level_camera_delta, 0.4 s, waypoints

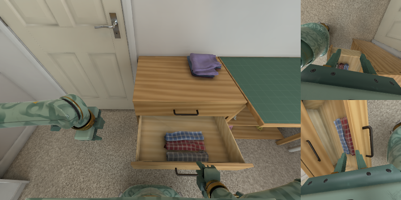R 224 594 73, 1 79 61, -1 61 -79, 28. L -213 452 195, 1 98 18, 0 -18 98, 59. Base. Head 0 52. Camera 1284, 0 78 62, 100 0 0

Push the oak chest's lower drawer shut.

R501532461518500499500 B500500500 E500500
